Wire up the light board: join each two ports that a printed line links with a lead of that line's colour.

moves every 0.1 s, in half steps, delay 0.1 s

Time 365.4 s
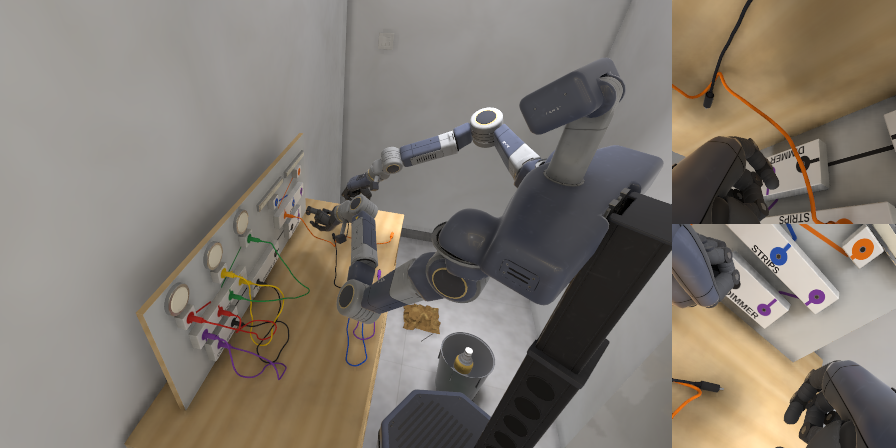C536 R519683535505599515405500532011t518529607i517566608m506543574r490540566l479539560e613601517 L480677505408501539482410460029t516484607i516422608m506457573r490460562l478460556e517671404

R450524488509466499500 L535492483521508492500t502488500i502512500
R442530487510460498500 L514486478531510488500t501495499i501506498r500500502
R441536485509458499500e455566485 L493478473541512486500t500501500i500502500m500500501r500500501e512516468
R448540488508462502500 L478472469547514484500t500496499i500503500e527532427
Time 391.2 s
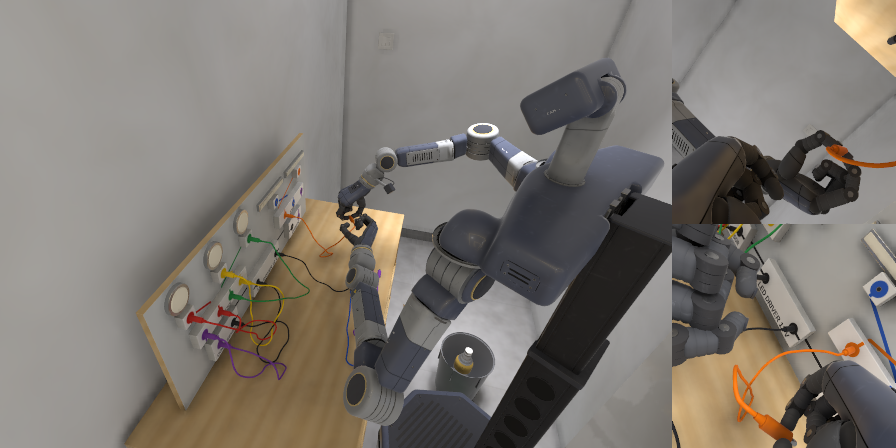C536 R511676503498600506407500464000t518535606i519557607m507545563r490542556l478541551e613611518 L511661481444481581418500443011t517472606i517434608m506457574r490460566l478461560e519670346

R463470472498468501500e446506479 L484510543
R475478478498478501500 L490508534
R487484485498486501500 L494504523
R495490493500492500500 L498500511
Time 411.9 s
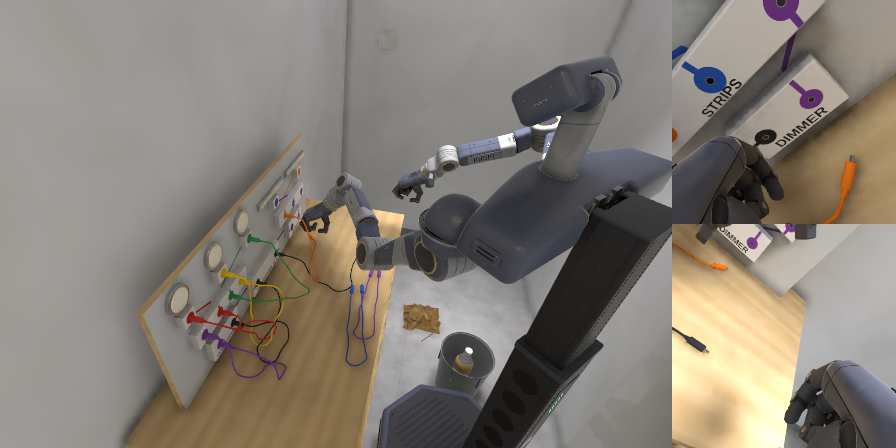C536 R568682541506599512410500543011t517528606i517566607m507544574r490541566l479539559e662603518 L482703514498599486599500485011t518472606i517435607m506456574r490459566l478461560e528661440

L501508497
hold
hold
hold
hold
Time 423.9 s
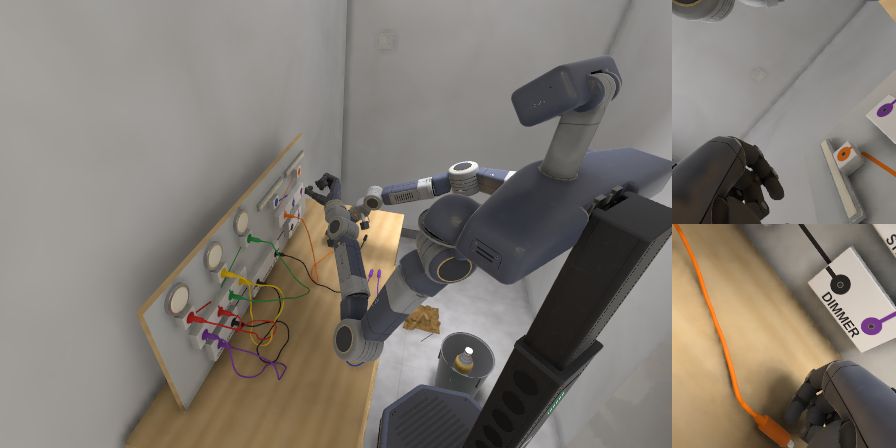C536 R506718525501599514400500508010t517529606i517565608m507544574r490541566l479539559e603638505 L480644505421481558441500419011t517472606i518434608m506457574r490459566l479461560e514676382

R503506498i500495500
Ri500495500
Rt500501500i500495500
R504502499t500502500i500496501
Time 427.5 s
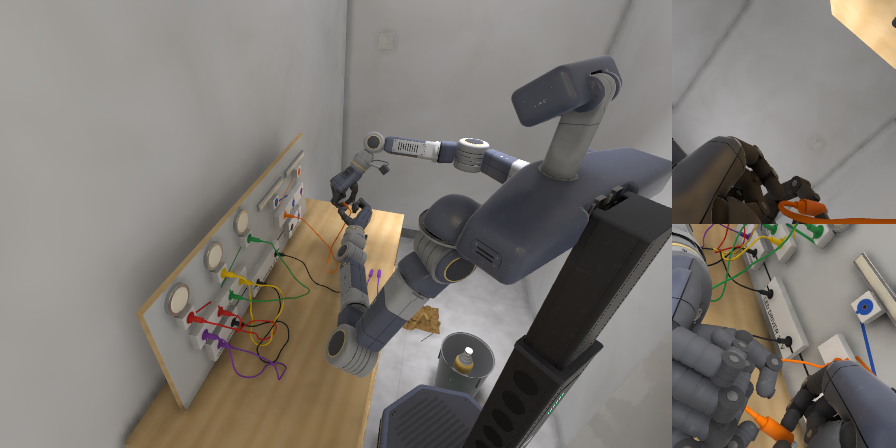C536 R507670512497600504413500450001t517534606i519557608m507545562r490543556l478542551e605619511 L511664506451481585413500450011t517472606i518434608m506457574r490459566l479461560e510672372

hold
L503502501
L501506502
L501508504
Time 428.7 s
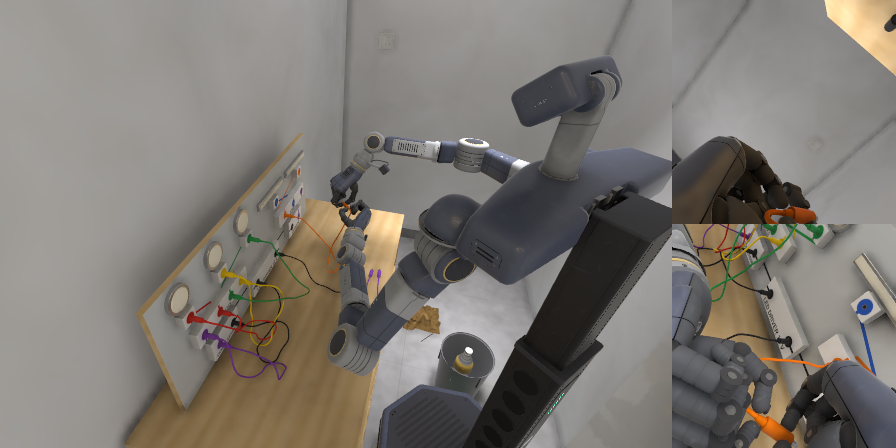C536 R507670512497600504413500450001t517534606i519557608m507545562r490543556l478542551e605619511 L511666508451481585413500450001t518466607i519444608m506457574r490459566l479461560e511673373

Lt500497500i501505500
Lt500496499i500501499
Lt501498498i501504498
Lt501493496i502508495m500500498r500500498l500500498
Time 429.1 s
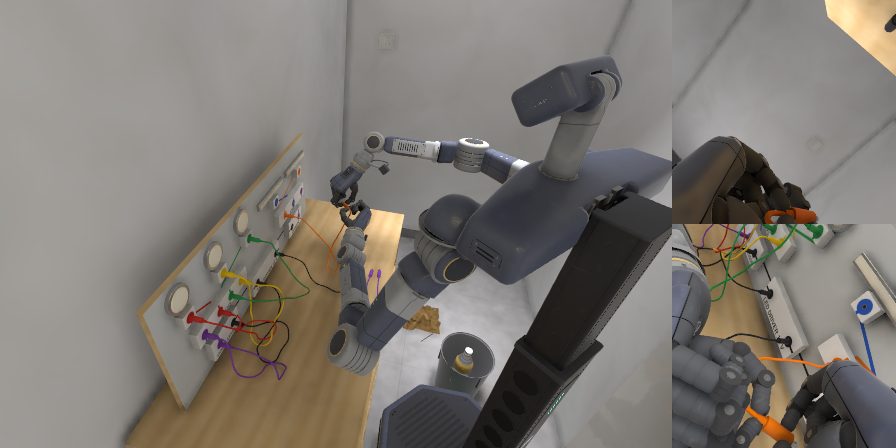C536 R507670512497600504413500450001t517534606i519557608m507545562r490543556l478542551e605619511 L511666508451481585413500450000t518464607i519446609m506457574r490459566l479461560e511673373

Lt501490494i502512493m500500497r500500497
Lt501489494m500500497l501500497
Li501512492m500500497r500500497
Rt501502499i501496498 Lm500500497r500500497l501499498
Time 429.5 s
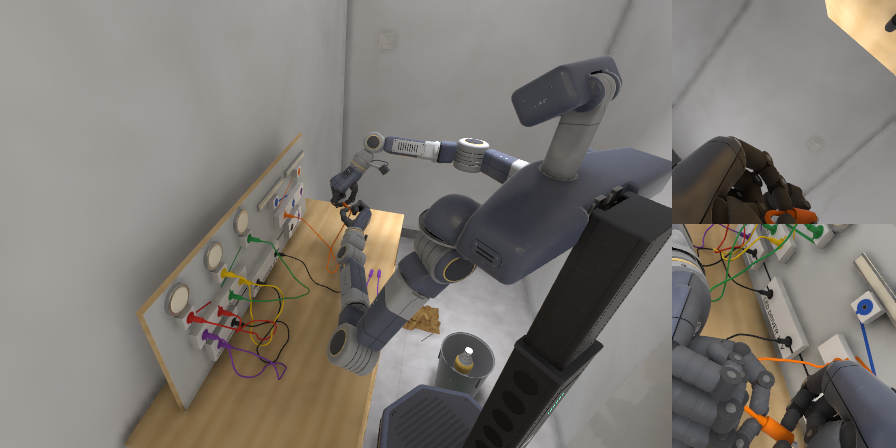C536 R507670512497600504413500450001t517534606i518557608m507545562r490543556l478542551e605619511 L511666508451481585413500451000t518464607i521447609m507457571r490460563l479461557e511673373

R503498501t500501500i500499500 Lm500500497l501499498
Rt500499500i500501500 Lm500500497r500500497l500500498
R503498501t500498500i500502500 Lm500500497l500500498
R503496501t500496500i500503499
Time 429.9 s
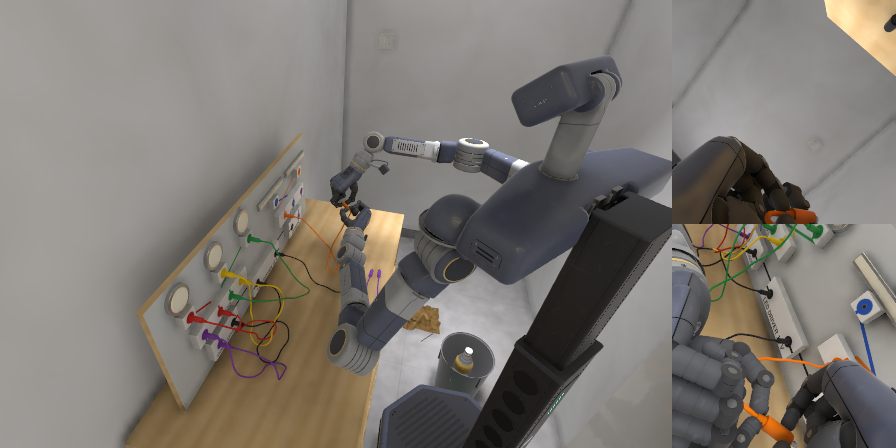C536 R507670513498600504413500450003t518533606i518559608m507545562r490543556l478542551e605619511 L511666508451481585413500450000t518464607i519447608m507457567r490460559l479460554e511673373

R503490501t500495500i500504499 Lm500500497r500499497l500499498
R501484502t499493500i498510499m500499505r500500503l500498504
R498474504i499508500m500499508r500499504l500499503
R497468507t500500501i499502500m499499509r500498507l501498506 Lt501488493m500499499r500499499l500499499
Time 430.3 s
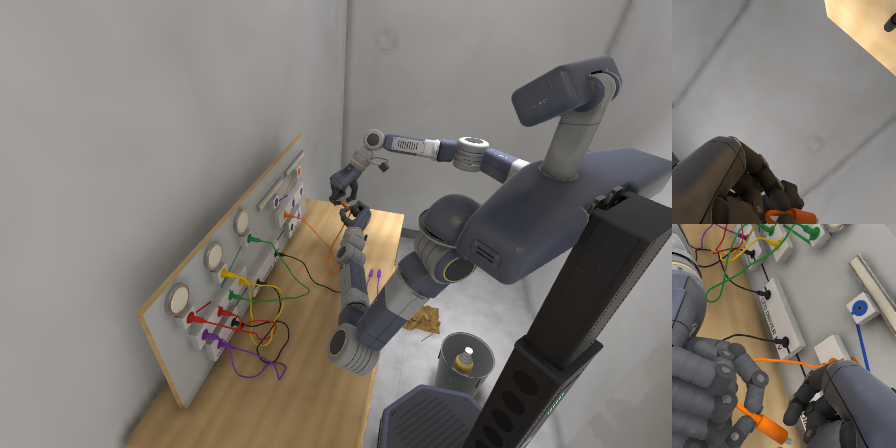C536 R506667514497600504413500450014t517526606i517568607m507544566r490542559l478541553e604618510 L511666508451481585413500450000t518464607i519447609m507457564r490459557l478459552e511673373

R499474506t500502500m499500506r500499504l501500503
R503482505500502500500m500500504r500501503l500500503
R514488512501510502500r500500502l500500502 Lm500499499r499499499
R528494522503518501500m500500502r500500502e538492520 L502498499
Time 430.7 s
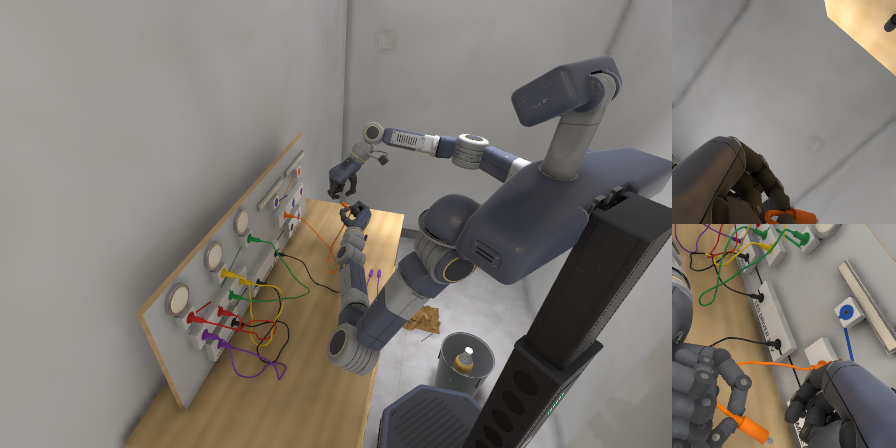C536 R506663515498600504413500451012t517528606i517566607m506543573r490542563l478540557e603616510 L510666508451481585413500450000t518464607i519447609m507456563r490458556l478458551e511673373

R544506532503528501500e557494529 L501496504497496502500
R559518539504536502500r500499501l501500501e574498533 L498494511495492506500
R574534546505546504500r500499501e592498534 L494490519491488511500
R585548548506552501500e597492528 L488486528484482516500
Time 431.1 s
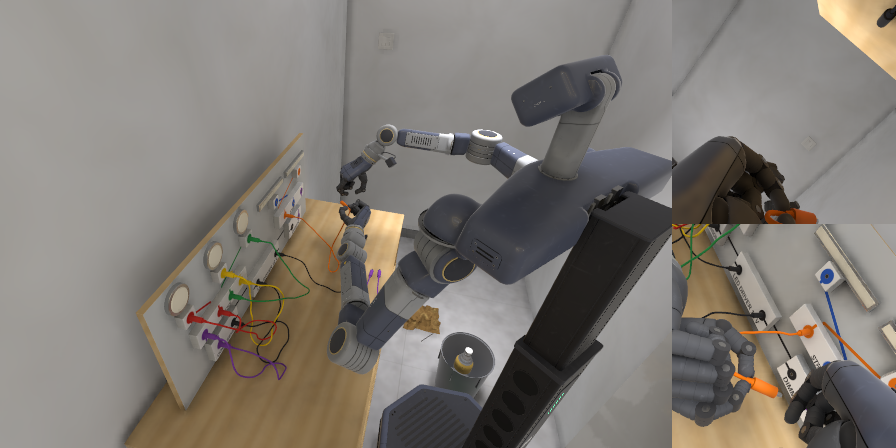C536 R518667524498600509402500478011t517528606i517566607m506543574r490541565l479540559e621614518 L509665510448482583416494446000t518464607i519447609m507455562r489457556l478458551e511673376

R589552548506554501500r500500501l500499501e587488520 L482482537479474519500
R584550544506552501500 L476480543474468523500
R572544537504544499500 L474478547470464523500
R558536530502536499500e530484501 L472478551467462523500
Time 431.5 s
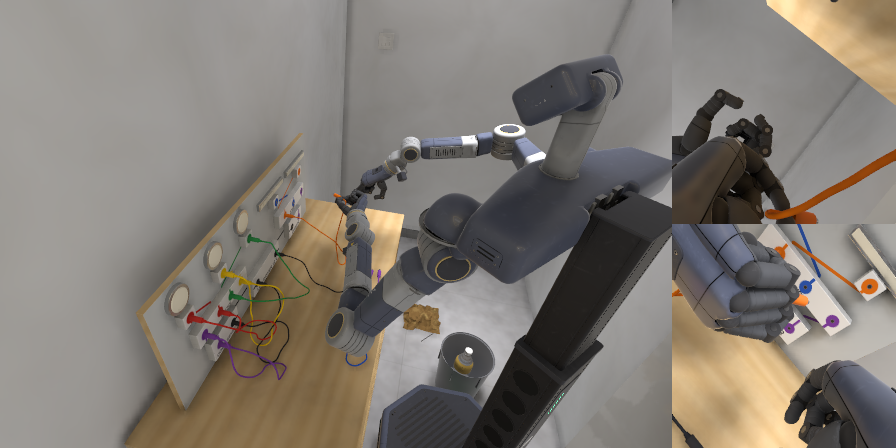C536 R534677534501599512401500512011t517528606i517566607m506543574r490540566l478539560e635612521 L504662518435487575430474434000t518464607i519447609m507455562r489457556l478458551e509673385

R538524520502526499500 L472476554466462521500
R525514512502516499500 L471476552467462518500
R512506504502508499500 L468476552466462514500
R504500499 L467476550468464513500
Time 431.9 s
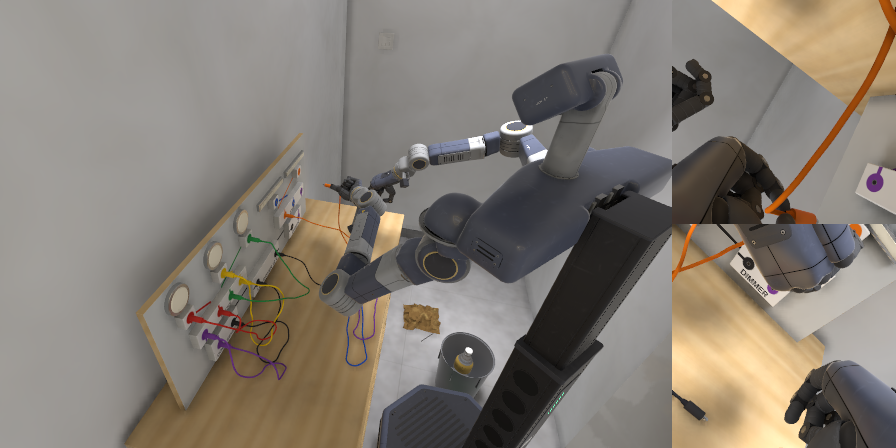C536 R542682538504599513404500528011t517528606i517566607m506543574r490540566l478539560e641610521 L497658529418493556456447428000t518464607i519447609m507455562r489457556l478458551e505666409

L464478542472470509500
L459484536477478506500
L459490526485486503500
L463492516494492502500
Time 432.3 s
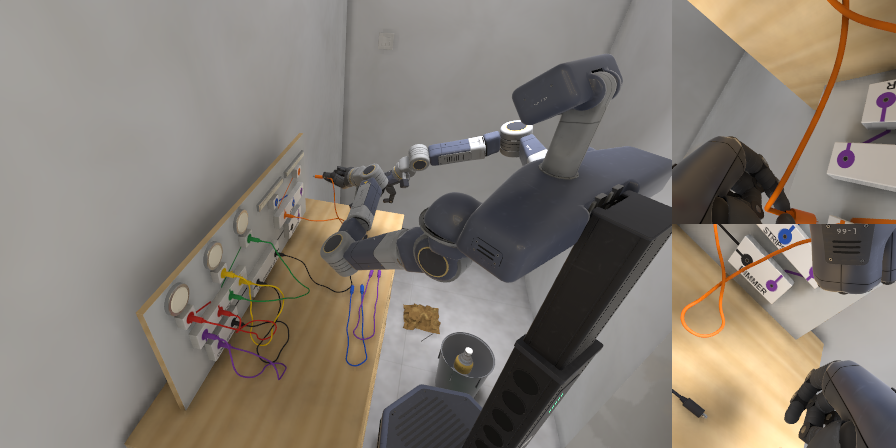C536 R542682538504599514404500529011t517528606i517566607m506543574r490540566l478539560e641609521 L488654538408496539474431433000t518464607i519447609m507455562r489457556l478458551e505652429

L471496508498496501500
L481496504
L491498501
hold
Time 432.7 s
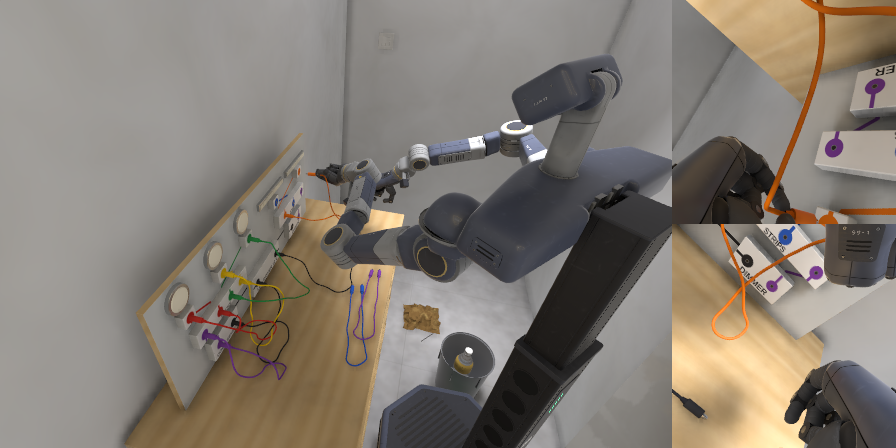C536 R542682538504599514404500529011t517528606i517566607m506543574r490540566l478539560e641609521 L482654540407496537476430433000t518464607i519447609m507455562r489457556l478458551e505649433

hold
hold
hold
hold
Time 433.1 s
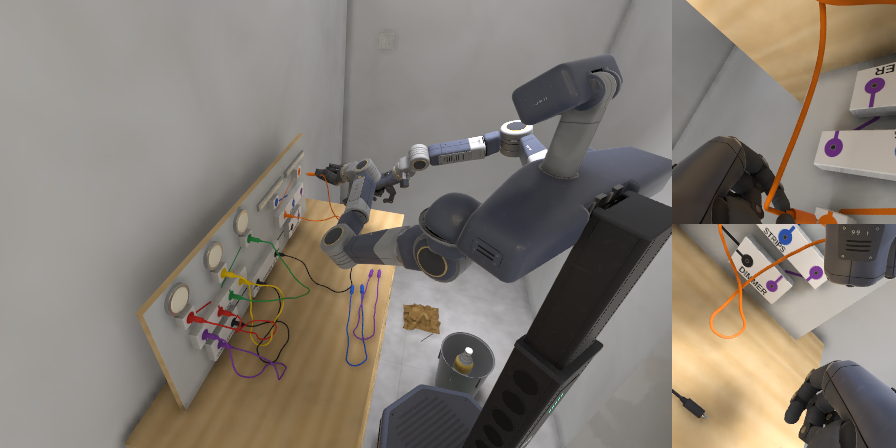C536 R542682538504599514404500529011t517528606i517566607m506543574r490540566l478539560e641609521 L482654540407496537476430433000t518464607i519447609m507455562r489457556l478458551e505649433

L499500496
R499500496
hold
R501498497
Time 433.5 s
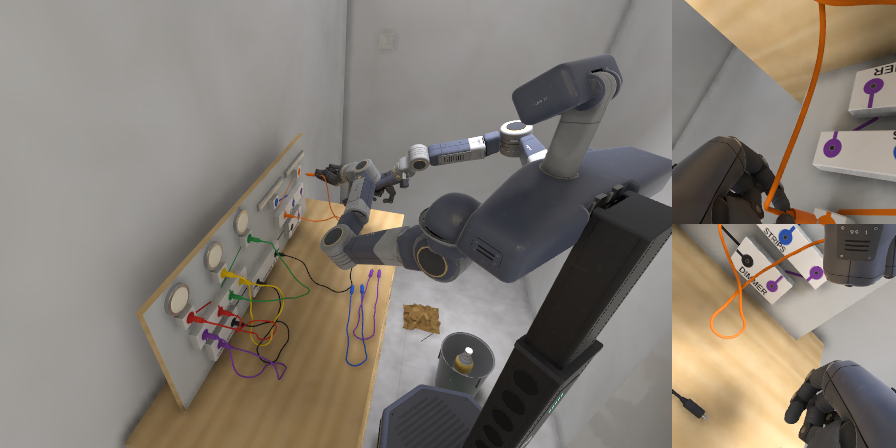C536 R542682538504599513404500528011t517528606i517566607m506543574r490540566l478539560e641609521 L482654540407496537476430433000t518464607i519447609m507455562r489457556l478458551e505649432

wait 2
L497498499502506506500
L493496500504512512500
L486498500501510509500
L484498501501504504500
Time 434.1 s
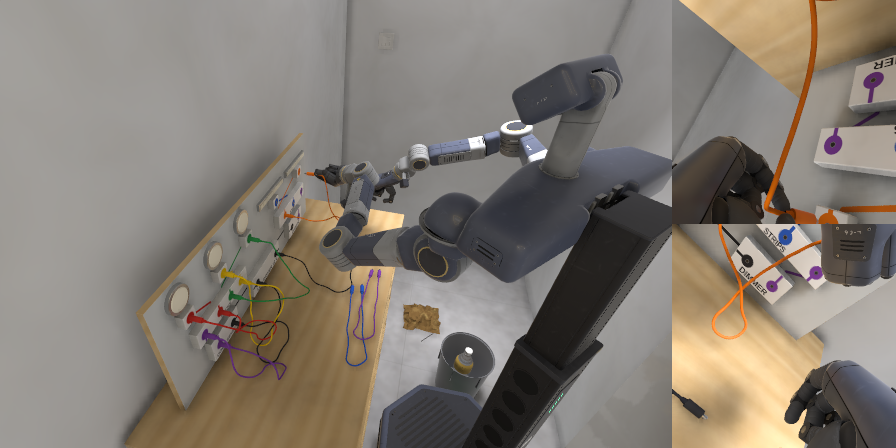C536 R542682538504599513404500529011t517528606i517566607m506543574r490540566l478539560e641609521 L481654540410491542476429433000t518464607i519447609m507455562r489457556l478458551e504650430

L485498503
L487498502
L488498501
L487498499
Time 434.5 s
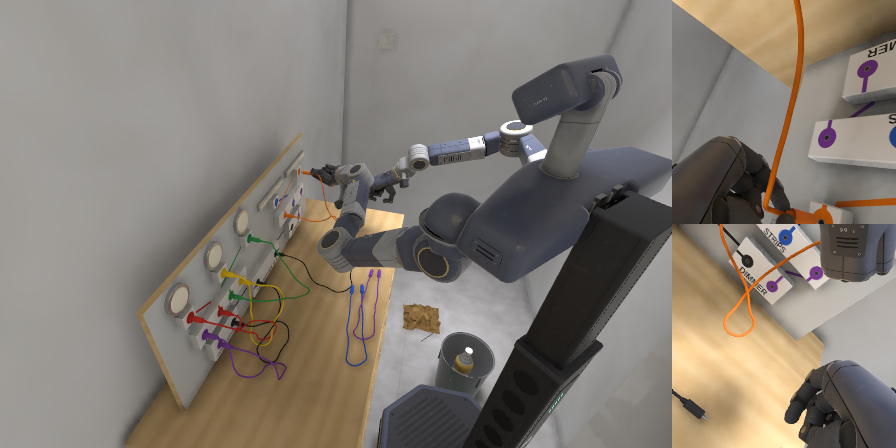C536 R542682538504599514404500529011t517528606i517566607m506543574r490540566l478539560e641609521 L477654541410490542477429434000t518464607i519447609m507455562r489457556l478458551e503649430

L486498500
L484498499
L482498498
R499500498 L476500497
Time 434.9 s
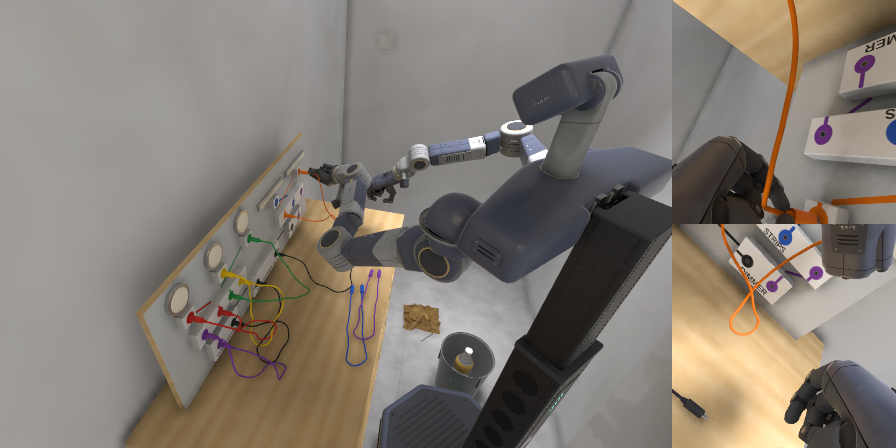C536 R542681538504599514404500529011t517528606i517566607m506543574r490540566l478539560e641609521 L476653542410490543476429434000t517464606i519447608m507455562r489457556l478458551e503648430

L472500498
L469500497
L463500496
L461500496
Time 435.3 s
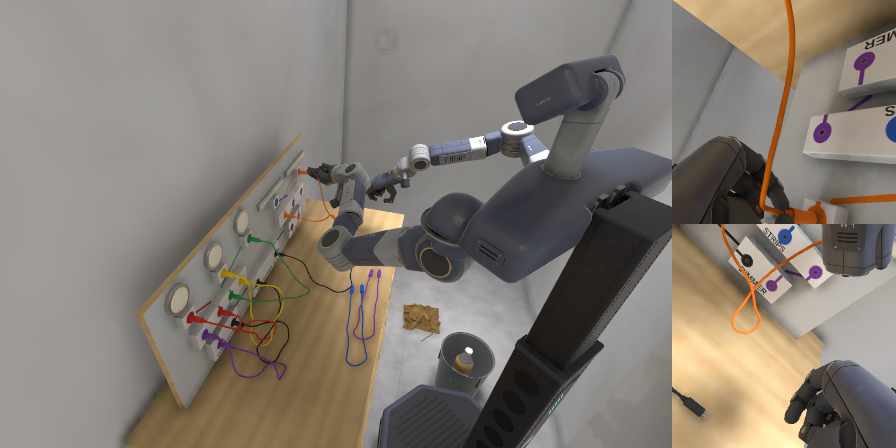C536 R543681538504599513404500529011t517528606i517566607m506543574r490540566l478539560e641610521 L475653543411490544476429434000t517464606i519447608m507455562r489457556l478458551e503648430

L462500495
L469500494
hold
hold
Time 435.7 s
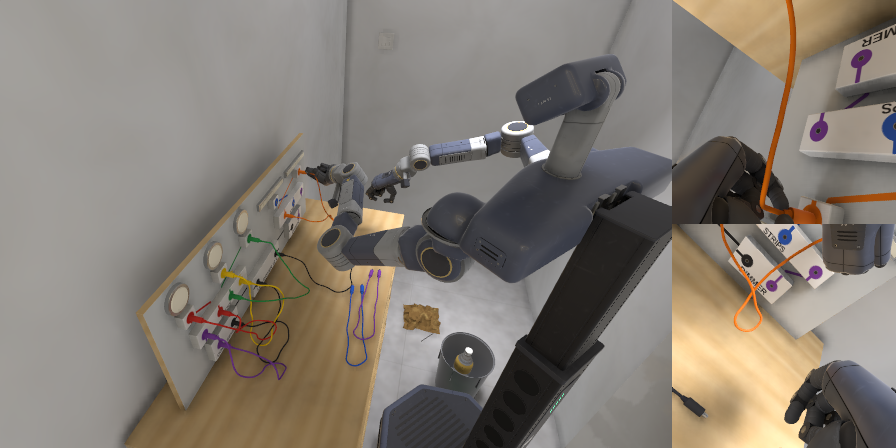C536 R543682538504599513404500529011t517528606i517566607m506543574r490540566l478539560e641610521 L474653543411490544475429434000t517464605i519446607m507455562r489457556l478458551e502648430

L481500494
L491500494
L498498494
L504498495
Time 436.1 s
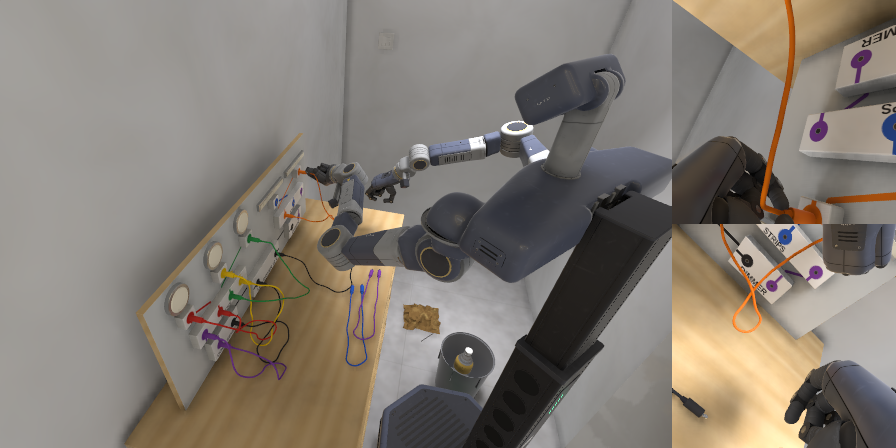C536 R542682538504599513404500528011t517528606i517566607m506543574r490540566l478539560e640610521 L474654543410490543476429434000t517464606i519447607m507455562r489457556l478458551e503648430

L504498495
hold
Lt502489495i502511494r500499500
Lt502488494i503512493
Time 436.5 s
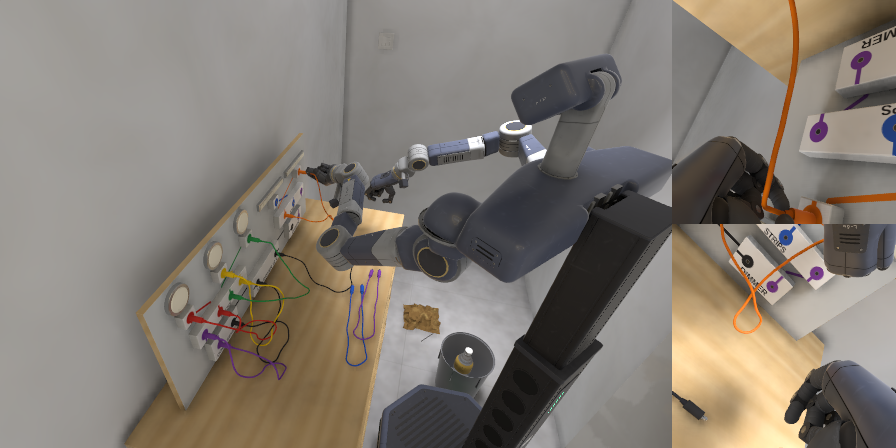C536 R542682538504599513404500528011t517528606i517566607m506543574r490540566l478539560e641609521 L474654543410490542477429434000t517464606i519447608m507455562r489457556l478458551e503648430

Lt502490495i502511494
L502498496t502492495i502510494
Lt501493496i501507495m500500501
L504498495t500503499i500496498m500501505r500502503l500500501
L507498495t499514500i498482499m500502510r500502507l500501504
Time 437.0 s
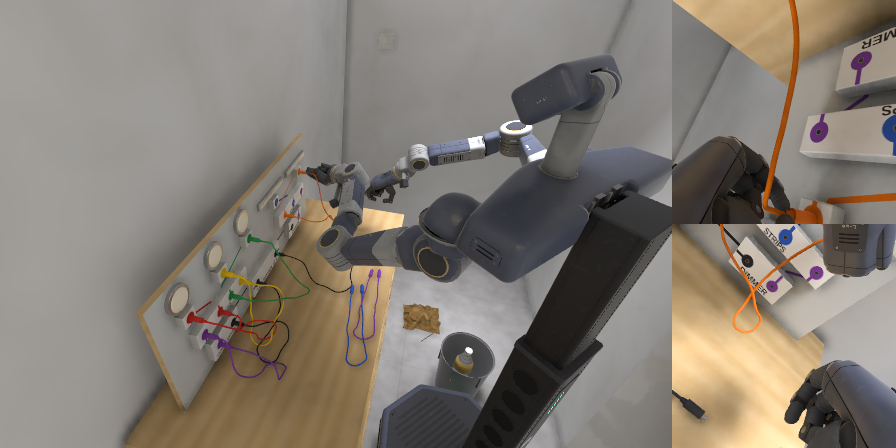C536 R542682538504599513404500529011t517528606i517566607m506543574r490540566l478539560e641609521 L474654542410490542477429434000t517464606i519446608m507455564r490457557l478458551e503648430

Lt499519500i497476499m500501506r500502506l501502505
L509498496t498516501
L514498495t500508500m499500504r500500502l500500502
R504498502 L525500495t500503500r500500502l500500502
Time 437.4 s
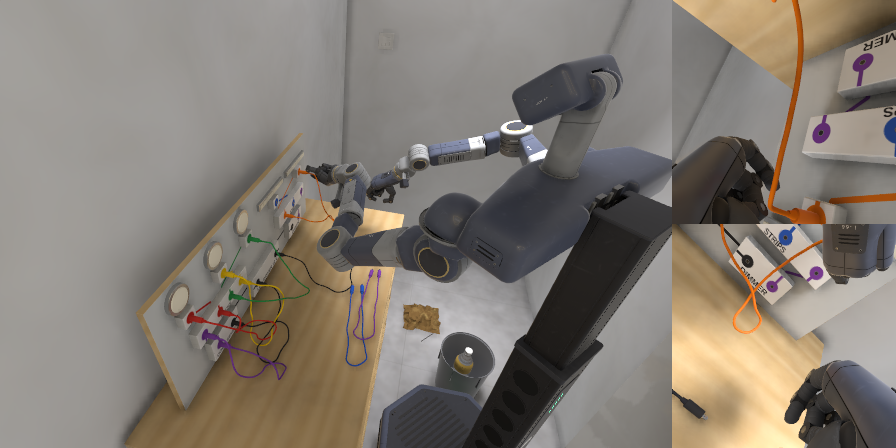C536 R542682538504599514404500529011t517528606i517566607m506543574r490540566l478539560e641609521 L476653542410490542477429434028t515483607i516423607m506457571r490459563l478460556e503649430

R510496510 L540502491r500500502
R522494524 L558502492r500500502
R536490541 L573502493l500500501
R545488551e533506499 L581504490503502498500t501492499i501507500l501501502
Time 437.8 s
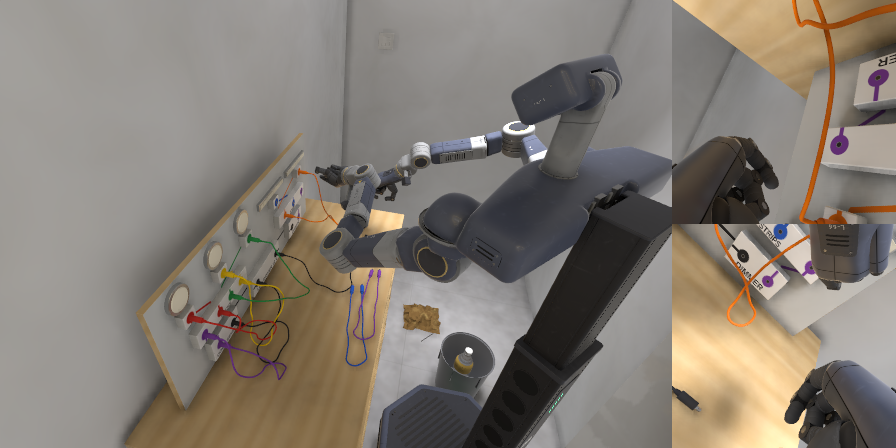C536 R545681542504599514404500528011t517528606i517566607m506543574r490540566l478539560e643610521 L485654541410490543476429434029t516483607i516422607m506457574r490459565l478460558e505650431

R546490556e530508498 L576506486509506496500t501488499i501512500r500501501
R532496543e520508498 L560506478515512494500t501493500i501504500
R509506516500502500500 L542508466521518492500t500498499i500502499m500500499r500500499l500500499e490540451
R480516485 L525510456528524488500t500501500i500503500m501500500r501500500l500499500
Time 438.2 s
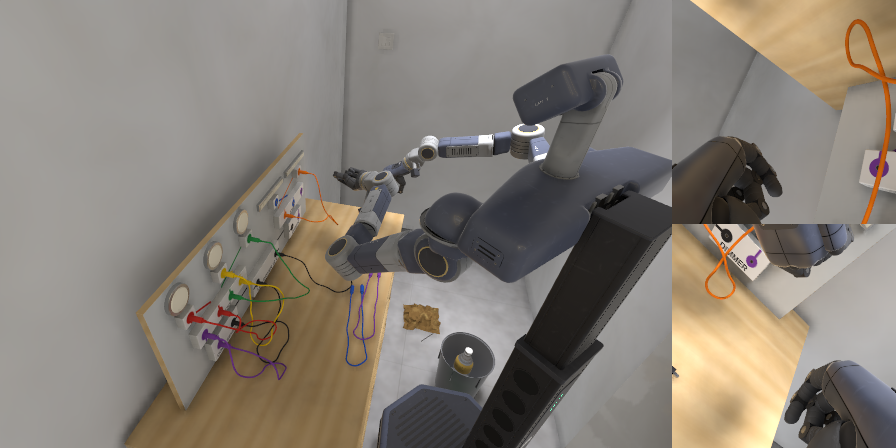C536 R553680553504599513404500529011t517528606i517566607m506543574r490540566l478539560e650611521 L502656537414489549467438429016t517474606i517430607m506457574r490460566l479461560e507658426

R451528454 L510508447535530483500t500501500i500502500r501500500l501500500
R433538432 L503508442538532481500t500499500i501507499m500500498r500500499l500500499
R430544424e428514499 L499506440538532478500t500497500i500502500m500499500r499500500l500501500e509534433
R436548432e429518496 L501506441536532475500t500496499i500503499m500500499r499500499l500500499e526546390
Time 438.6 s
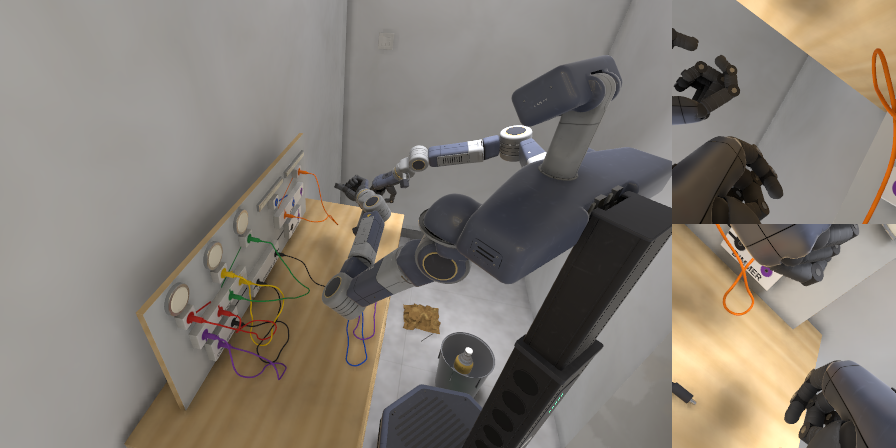C536 R542687543504599513404500529011t517528606i517566607m506543574r490540566l478539560e642613521 L504658527423486563446460425014t517474606i518435607m506457573r490460565l479461559e507668408

R448552446e441528492 L500508444534534476500t501499500i500499501m500500502r500500501l500500501
R465554461e455532492 L501504448530530477500t500499500i500502500m500500501
R481550477e468532493 L500506458522524480500i500499501
R492540489e484526494 L498506470517518483500
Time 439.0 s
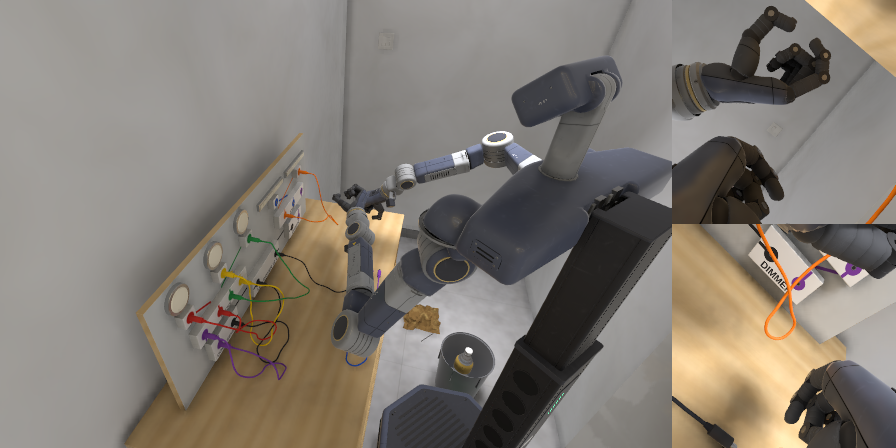C536 R532700532504599513404500529011t517528606i517566607m506543574r490540566l478539560e628620519 L504659515437482576424492435011t517472606i518436607m506457574r490460566l478461560e513676383

R498528494 L499504481512512489500
R502516499 L501502487505506494500
hold
hold
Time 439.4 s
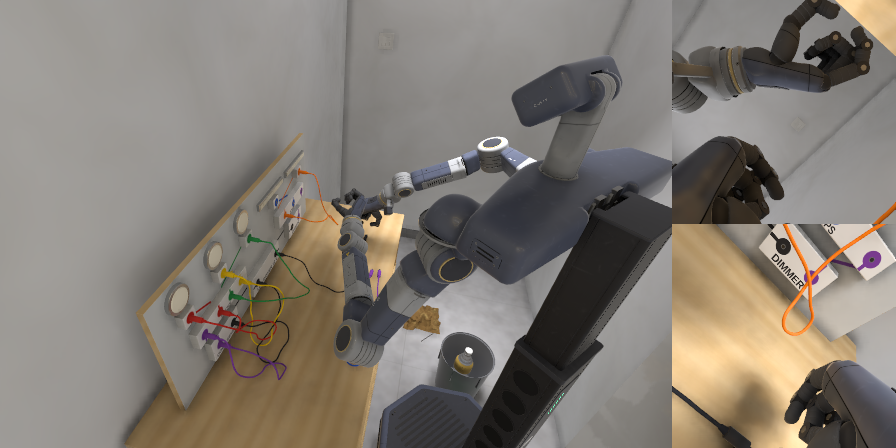C536 R531704532504599513404500529011t517528606i517566607m506543574r490540566l478539560e627623519 L504660513441482579420500440011t517471606i518434608m506457574r490460566l478461560e514676380

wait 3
L500498500
hold
L502500499
hold
hold
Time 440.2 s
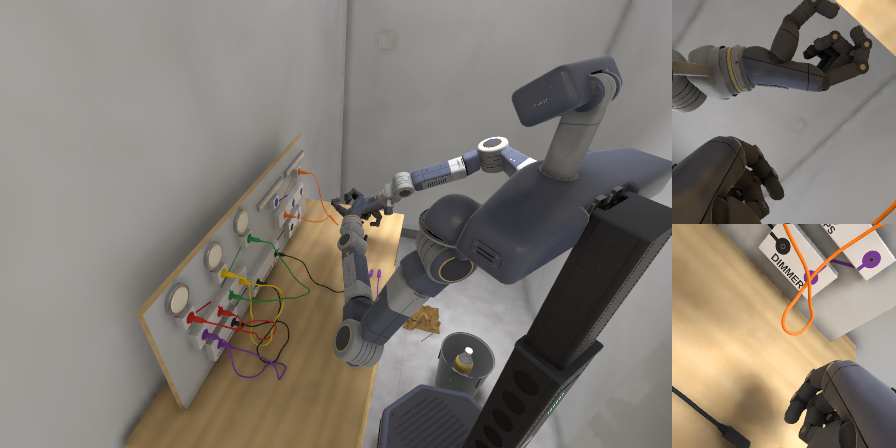C536 R531704532504599513404500529011t517528606i517566607m506543574r490540566l478539560e627622519 L504660513441482578420500440011t517471606i518434608m506457574r490460566l478461560e514676380

R502506496500502500500
R504514495
R503528493500504500500
R503538493
